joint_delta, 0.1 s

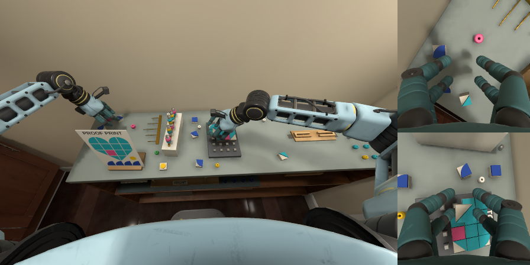R joints 80 55 -96 118 78 -48 68, 456 -82 94, 24 47 -85, 97 -11 21, 25, tips 19 -20 131, 19 21 131, -19 22 131, -19 -21 131. L joints 80 65 -88 81 -85 71 -128, 544 374 90, 15 -19 -97, -79 -61 0, 36, tips 19 26 131, 19 -26 131, -19 -26 131, -19 26 131. Torso joints 733. Base. Head -3 56. Camera 125 -3 571, 55 -3 -83, -5 -100 0

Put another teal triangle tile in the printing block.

R491489481492519522437501t500500500i500501500m500496499r500504500 L499500500500500498500499t500500500i500500500m500500500r500499499 T501 B500500500
